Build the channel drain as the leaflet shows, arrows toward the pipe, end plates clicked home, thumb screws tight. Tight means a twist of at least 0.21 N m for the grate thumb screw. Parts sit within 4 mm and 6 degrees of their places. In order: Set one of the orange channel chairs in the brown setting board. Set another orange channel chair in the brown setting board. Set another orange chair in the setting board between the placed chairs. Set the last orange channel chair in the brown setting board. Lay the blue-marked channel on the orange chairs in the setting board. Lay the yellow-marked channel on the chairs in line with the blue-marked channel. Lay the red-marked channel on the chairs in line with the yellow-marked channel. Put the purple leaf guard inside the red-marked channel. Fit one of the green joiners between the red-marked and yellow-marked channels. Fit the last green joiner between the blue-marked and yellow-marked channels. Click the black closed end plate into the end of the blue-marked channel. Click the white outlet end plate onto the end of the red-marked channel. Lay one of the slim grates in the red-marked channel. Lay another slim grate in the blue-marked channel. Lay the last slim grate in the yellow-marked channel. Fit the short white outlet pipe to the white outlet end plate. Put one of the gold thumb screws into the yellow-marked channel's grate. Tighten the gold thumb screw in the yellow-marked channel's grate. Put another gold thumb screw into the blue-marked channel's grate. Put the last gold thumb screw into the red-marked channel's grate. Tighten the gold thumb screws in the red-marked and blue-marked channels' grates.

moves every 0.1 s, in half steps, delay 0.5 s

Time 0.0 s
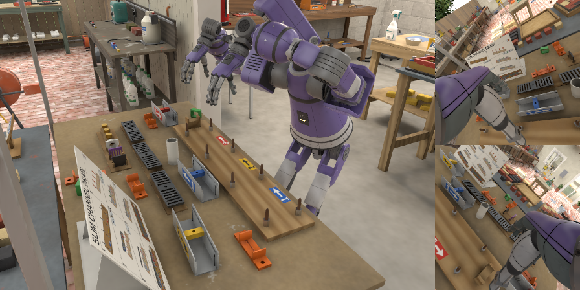C529 R475620620500600500432500427096t515488623i521606624m504606625r487607622e507622690 L502606526500600500569500573096t515512623i521394624m504394625r487393622e579574500

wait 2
Ri501500500r500489501
Ri502500500m501500500r500458494
Ri502500500m502500500r502437467
Rm502500500r503449447
Rr502477457
Rr501496479
Rr500499493
Rr500500495
B504498506
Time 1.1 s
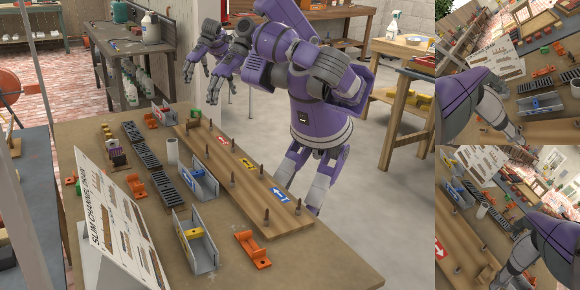C529 R475620620500600500432500427096t515488623i523605624m505606625r488550603e507622690 L502606526500600500569500573096t515512623i521394624m504394625r487393622e579574500

Rr500501498 B515492520
B529485538
B540480552
B546478560
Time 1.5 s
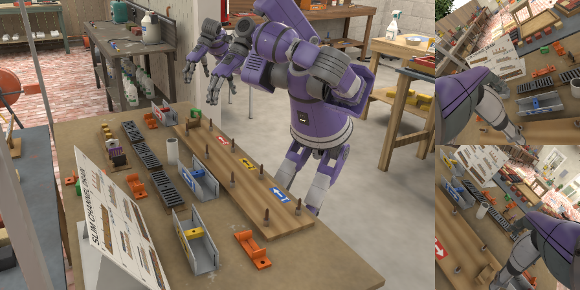C529 R475620620500600500432500427096t515488623i523606624m506606625r490539569e507622690 L502606526500600500569500573096t515512623i521394624m504394625r487393622e579574500

B545479559
B539482551
B527487536
B513494518
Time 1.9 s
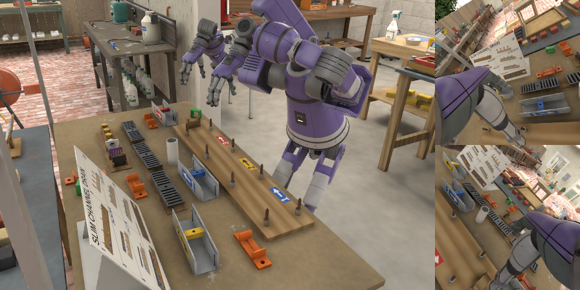C529 R466620607499600500437499422096t515488623i523606624m506606625r490540566e488622676 L500606516500600500563500578096t515512623i521394624m504394625r487393622e578574495

hold
hold
hold
hold
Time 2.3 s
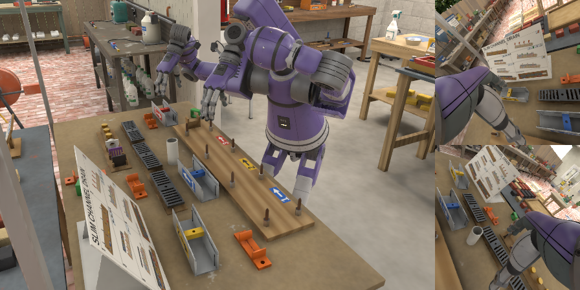C529 R447620577500600500451500413096t515488623i523606624m506606625r490540566e461622652 L496606493500600500549500587096t515512623i521394624m504394625r487393622e578574486

hold
hold
hold
hold
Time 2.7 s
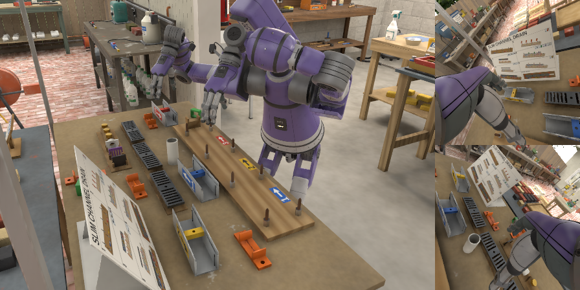C529 R447620575500600500453500412096t515488623i523606624m506606625r490540566e460622651 L497606491500600500548500588096t515512623i521394624m504394625r487393622e578574486

R498500498
R494502496498500498500
R490504493496502498500e495510492
R485504491496504496500e491514489
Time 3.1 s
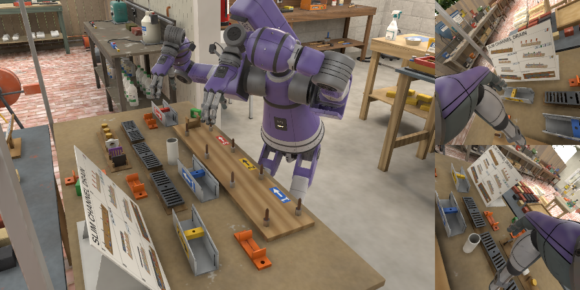C529 R447620575500600500453500412096t515488623i523606624m506606625r490540566e460622651 L497606491500600500548500588096t515512623i521394624m504394625r487393622e578574486

R481504487496504496500e487516483
R477506483496504494500e487514483
R475508480494504494500e487516481
R472508476494504494500e484518477
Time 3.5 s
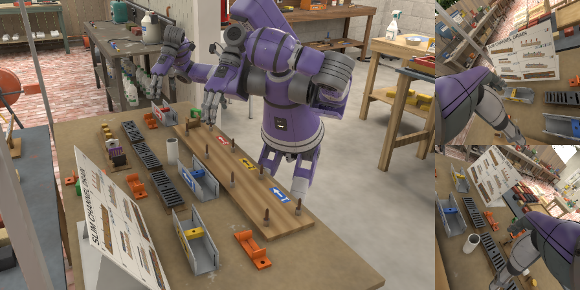C529 R446620574501600499452500412096t515488623i523606624m506606625r490540566e460623650 L497606491500600500548500588096t515512623i521394624m504394625r487393622e578574486

R468508472494504494500e480518469
R466508470496504494500e480516469
R466510468496506496500e480514467
R466510464496506496500e480510465
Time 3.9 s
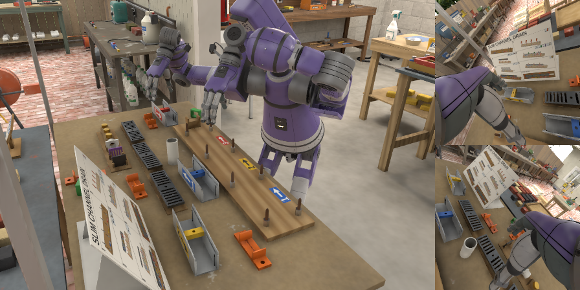C529 R441622571504600496450498414096t515488623i523606624m506606625r490540566e457626646 L497606491500600500548500588096t515512623i521394624m504394625r487393622e578574486

R464510462498506498500e480506465
R464506464500506500500e480502465
R464506464502508500500e480502465
R464506464502508500500e480496463
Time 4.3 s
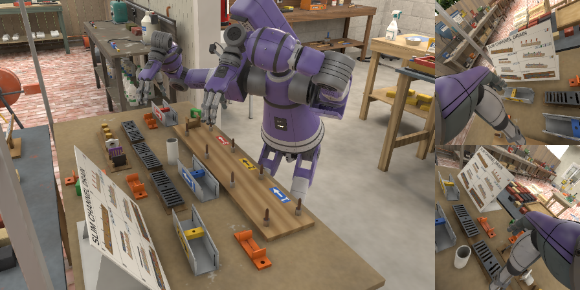C529 R435623564509599492447497415096t515488623i523606624m506606625r490540566e453630640 L497606491500600500547500588096t515512623i521394624m504394625r487393622e578574486

R464506466502508502500e482494467
R464504470504510504500e484492471
R464502474504510506500e486490473
R465500478504510506500e486486473
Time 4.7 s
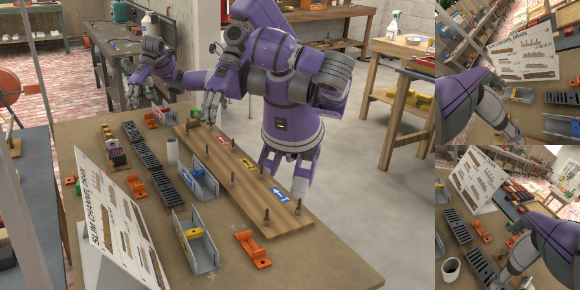C529 R427625556510599490443498418096t515488623i523606624m506606625r490540566e448630632 L497606491500600500547500588096t515512623i521394624m504394625r487393622e578574486

R467500484506510506500e489488479
R469498488506510506500e491488483
R473498490504508506500e493488484
R475498492504508506500e493486486
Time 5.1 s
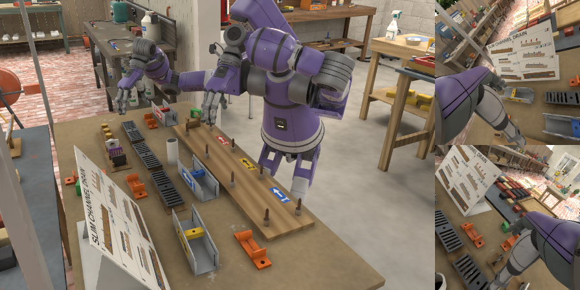C529 R419626549508599493438499422096t515488623i523606624m506606625r490540566e444627625 L497606491500600500547500588096t515512623i521394624m504394625r487393622e578574486

R478498495504508506500e495490490
R482498499502506504500e498494496
R486498499502504502500e498494496
R492500499502502502500
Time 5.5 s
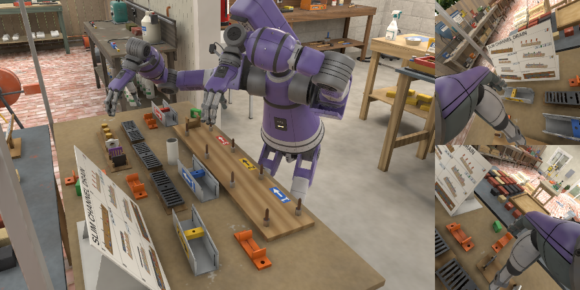C529 R412626546504600497432500427096t515488623i523606624m506606625r490540566e442624621 L497606491500600500547500588096t515512623i521394624m504394625r487393622e578574486

R496498500
hold
hold
hold
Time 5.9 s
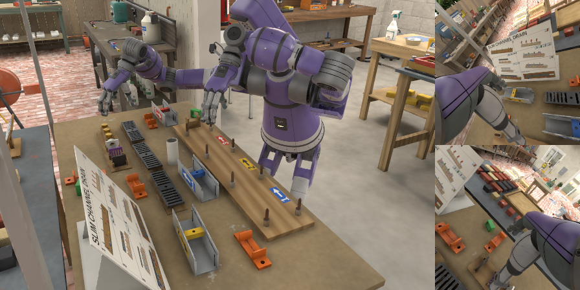C529 R407625546501600499428500430096t515488623i523606624m506606625r490540566e441622620 L497606491500600500548500588096t515512623i521394624m504394625r487393622e578574486

R485514489500502500500t500505501i500491501m500494500
R466528474500504500500t500511501i500486501m500489500
R441546458500508500500t500511501i501486500m500488500
R422560445500512500500t500512500i501489500m500488500
R414568437500516502500t500512500i500488500m500488500
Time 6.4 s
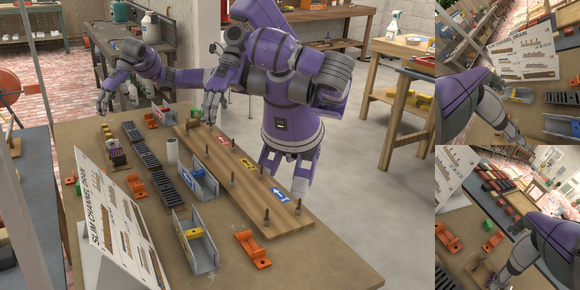C529 R406625546500600500428500431096t515488623i523606624m506606625r490540566e441622619 L497606491500600500547500588096t515512623i521394624m504394625r487393622e578574486

R412570435500520502500t500513500i500487500m500488500
R414570435498520502500t500513500i500488500m500488500
R416570439498522502500t500511500i500488500m500488500
R422572445500522502500t500510500i500488500m500488500
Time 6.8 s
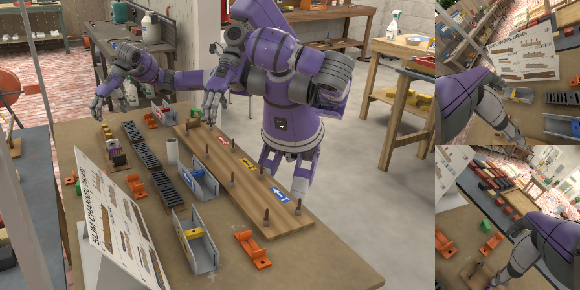C529 R397633539501600500425501434079t515499624i524590625m506595625r490540566e440627610 L497606491500600500547500588096t515512623i521394624m504394625r487393622e578574486

R435568454500520504500t500509500i500495500m500488500
R458558471500514504500t500510500i500495500m500495500
R481538487500508502500t500505500i500497500m500495500
R494520496t500504500m500497500
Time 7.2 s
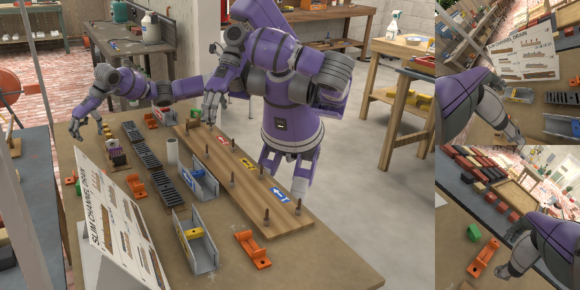C529 R379648525501600500417501445048t515514624i524575625m506580625r490540566e440631589 L497606491500600500547500588096t515512623i521394624m504394625r487393622e578574486

Rt500502499m500498499
Rt501512497i499494498m500494498r500500498
Rt500502500i500499500m500499500r501500500
R500504500t500507498i499496499m500496499r500500499
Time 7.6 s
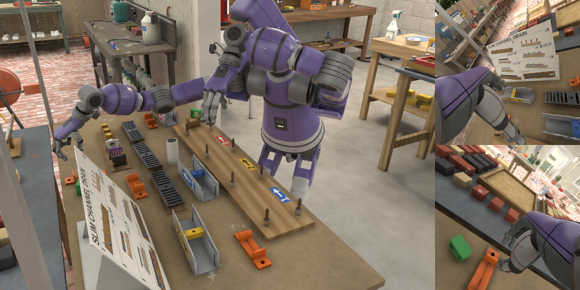C529 R367661517501600500410501455026t515526624i524566625m506568625r490540566e442630577 L497606491500600500547500588096t515512623i521394624m504394625r487393622e578574486

R500522502t499496502i500503501m500502501r500500501
R500540504
R500550504498500502500
R500550502t500498500
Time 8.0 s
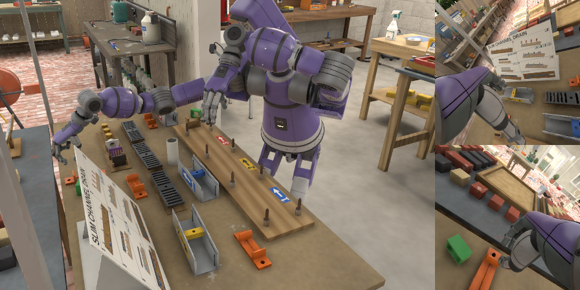C529 R367662517500600500410500456014t516533623i523561624m506563624r490540565e442631577 L497606491500600500548500588096t515512623i521394624m504394625r487393622e578574486

R500542500500500500500
R500532500
R500522500
R500514500
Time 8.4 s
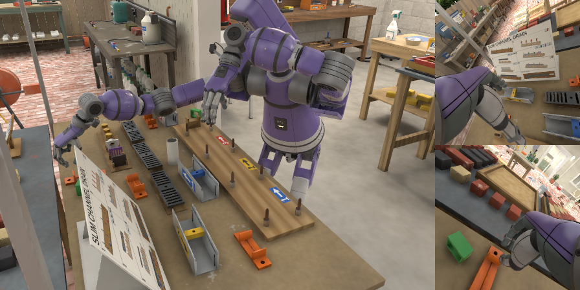C529 R367668517500600500410500456018t515530625i523563625m506564625r490540566e443634578 L497606491500600500547500588096t515512623i521394624m504394625r487393622e578574486

hold
hold
hold
R500500500t500505500i500495500m500495500 L519500489
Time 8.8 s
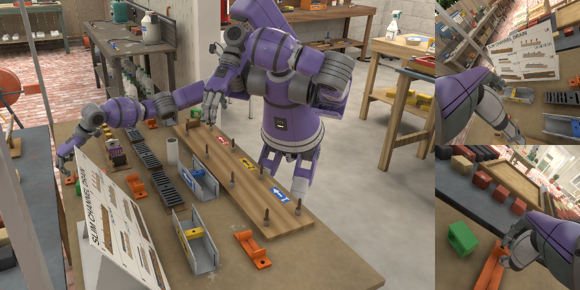C529 R367676517500600500410500456020t515529624i523564625m506564625r490540566e444637578 L497606491500600500547500588096t515512623i521394624m504394625r487393622e578574486

R500496500 L543500477
R502476498t500505500i500495500m500495500 L574500459500502500500
R508452495t500504500i500495500m500495500 L595500448500506500500
R531428488t500504500i500495500m500495500 L608500441500506500500e617524477
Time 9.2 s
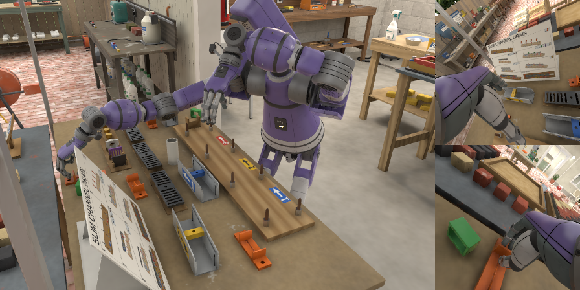C529 R367677517500600500410500456020t515529624i523564625m506564625r490540566e444637578 L497606491500600500547500588096t515512623i521394624m504394625r487393622e578574486

R559414480t500504500i500495500m500495500 L612500439500506500500e621526486
R584422471t500504500i500494500m500495500 L608500441500508498500e616532495
R604436463t500504500m500496500 L610500441500508498500e615536505
R614452459t500504500 L610500439500508500500e609540513
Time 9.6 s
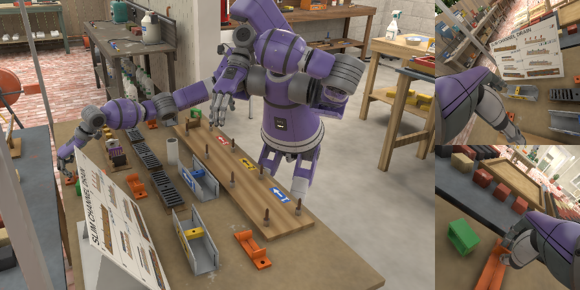C529 R367674517500600500410499456009t515534624i523559625m506559625r490540566e443636578 L508606485500600500548500587096t515512623i521394624m504394625r487393622e593578481

R617462456t500502499i500497499m500498499 L610500439502508500500e606542521
R619468454t501509497i499495498m500495498r500500499e508508475 L610500439500508498500e598540528
R621474454t502516494i498492497m499492496r500500497e510506465 L612500439500508498500e588538534
R619476456t501508497i499496498m500496498 L608500441500508500500
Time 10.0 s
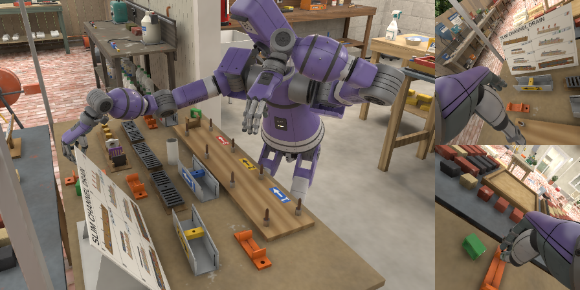C529 R381658512499600499410499456000t515539624i524553626m506553626r490540566e443636581 L532606472500600500553500585096t515512623i521394624m504394625r487393622e619584480

R623482454t500503499i499499499m500499499r500500497 L608502441500506500500
R621484454r500500497 L595500448
R623486452e524494440 L576500459500502498500
R623488452r500501498e505456454 L543500475
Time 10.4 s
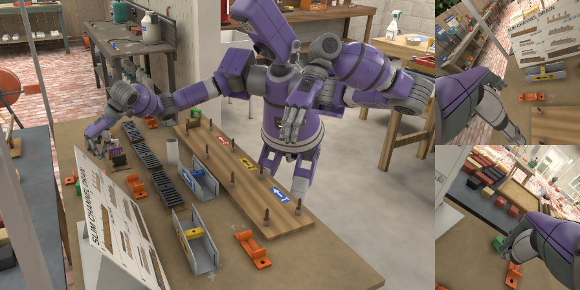C529 R406649503499600499410498456000t515542624i524550625m506550625r490540565e444638577 L556606459500600500558500581096t515512623i521394624m504394625r487393622e640593486

R621490454e494426462
R619494456r500501500e499418456 L500500500
R617494456e513424449
R623496454e530432436
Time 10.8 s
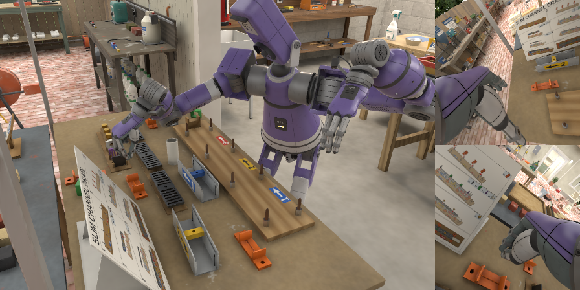C529 R432645494499600499410499456000t515542624i523551625m506550625r490540561e449640565 L578606448499600500561500579096t515512623i521394624m504394625r487393622e651599493

R621496454e544438429
R621500456e555450426
R619502456e564452430
R619504456e570442435
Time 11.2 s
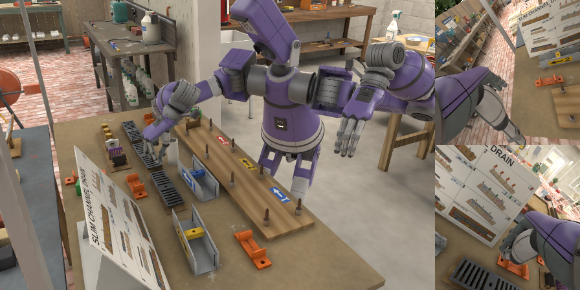C529 R458643484499600500410499456000t515542624i523551625m506550625r490541560e450624555 L581606446500600500562500579096t515512623i521394624m504394625r487393622e652599493

R623506454e584430437
R619508456e593432444
R619510456e605440449 Le500500500
R617516456e609476453
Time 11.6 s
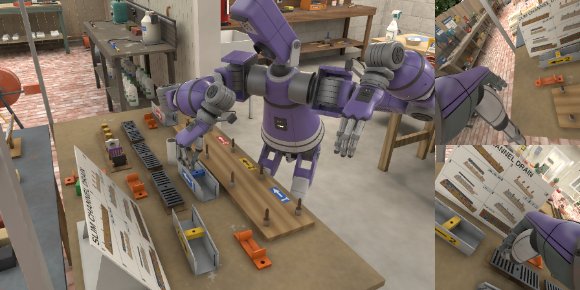C529 R484643475499600500410499456000t515542624i523551625m506550625r490541560e462612540 L581606446500600500562500579096t515512623i521394624m504394625r487393622e652599493

R615522457e611504457
R604532461e606522465
R584536469e591524476
R553536481
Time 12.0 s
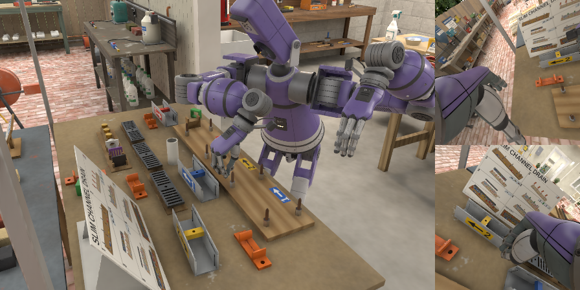C529 R511645465499600500410499457000t515542624i523551625m506550625r490541560e482598527 L581606446500600500562500579096t515512623i521394624m504394625r487393622e652599493

R522528493
R504516498
hold
R500500500
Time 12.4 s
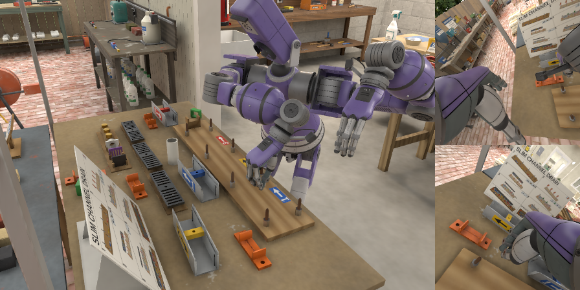C529 R534650457499600500410500457000t515542624i523551625m506550625r490541560e505601520 L581606446500600500562500579096t515512623i521394624m504394625r487393622e652600493

hold
R496500502
R477500510t500499500i500501500m500502500r500500501
R453502517t500493501i501508501m500509501r500499504
